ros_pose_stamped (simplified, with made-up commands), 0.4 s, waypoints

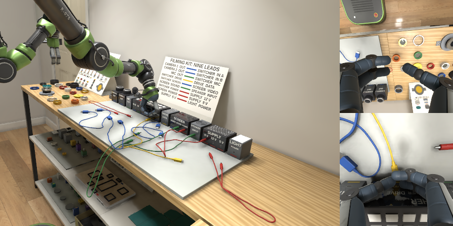R 636 -101 34, -4 0 -100, -10 100 0, 0, tips 0 -10 127, 12 1 126, -12 12 133. L 371 370 230, 0 0 -100, 18 98 0, 20, tips 0 19 130, 12 -18 131, -12 -18 131. Base. Camera -92 -966 447, 67 66 -33, 72 -69 7
right_pose: {position: {x: 0.6358, y: -0.1013, z: 0.0339}, orientation: {x: 0.050, y: -0.999, z: 0.000, w: 0.021}}
right_gripper: {position: 0.0000}
right_thumb: {thumb_x: 0.0000, thumb_y: -0.0096, thumb_z: 0.1269}
right_index: {index_x: 0.0115, index_y: 0.0009, index_z: 0.1263}
right_middle: {middle_x: -0.0115, middle_y: 0.0121, middle_z: 0.1326}
left_pose: {position: {x: 0.3708, y: 0.3701, z: 0.2296}, orientation: {x: -0.089, y: -0.996, z: 0.001, w: 0.002}}
left_gripper: {position: 0.0204}
left_thumb: {thumb_x: 0.0000, thumb_y: 0.0195, thumb_z: 0.1296}
left_index: {index_x: 0.0115, index_y: -0.0181, index_z: 0.1306}
left_middle: {middle_x: -0.0115, middle_y: -0.0181, middle_z: 0.1306}
base: {forward: 0.0000, left: 0.0000, turn_left: 0.000}

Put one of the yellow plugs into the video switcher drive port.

right_pose: {position: {x: 0.6358, y: -0.1015, z: 0.0338}, orientation: {x: 0.050, y: -0.999, z: 0.000, w: 0.021}}
right_gripper: {position: 0.0201}
right_thumb: {thumb_x: 0.0000, thumb_y: -0.0187, thumb_z: 0.1289}
right_index: {index_x: 0.0115, index_y: 0.0180, index_z: 0.1298}
right_middle: {middle_x: -0.0115, middle_y: 0.0201, middle_z: 0.1316}
left_pose: {position: {x: 0.3707, y: 0.3700, z: 0.2297}, orientation: {x: -0.089, y: -0.996, z: 0.000, w: 0.002}}
left_gripper: {position: 0.0207}
left_thumb: {thumb_x: 0.0000, thumb_y: 0.0196, thumb_z: 0.1291}
left_index: {index_x: 0.0115, index_y: -0.0182, index_z: 0.1301}
left_middle: {middle_x: -0.0115, middle_y: -0.0182, middle_z: 0.1301}
